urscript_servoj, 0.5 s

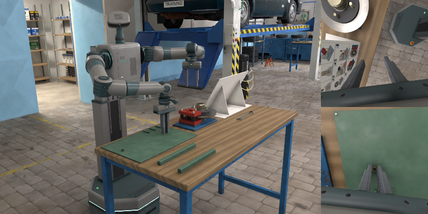R joints 76 35 -89 99 -103 85 -104, 604 -172 14, 0 0 -100, -19 -98 0, 16. L joints 84 64 -73 132 96 -100 2, 443 317 190, 0 0 -100, -92 -40 0, 60. Torso joints 742. Base. Camera 1704 -1426 621, -65 72 -27, 75 66 -3
servoj([1.3240, 0.6171, -1.5466, 1.7360, -1.7919, 1.4879, -1.8238]) # right
rq_move(223) # right
servoj([1.4693, 1.1188, -1.2755, 2.3104, 1.6681, -1.7504, 0.0300]) # left
rq_move(135) # left
set_torso([0.742])
set_base([0.000, 0.000, 0.0000])

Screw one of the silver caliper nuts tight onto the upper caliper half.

servoj([1.3944, 0.6132, -1.5135, 1.7607, -1.7234, 1.5549, -1.8314]) # right
rq_move(238) # right
set_base([0.000, 0.000, -0.0001])
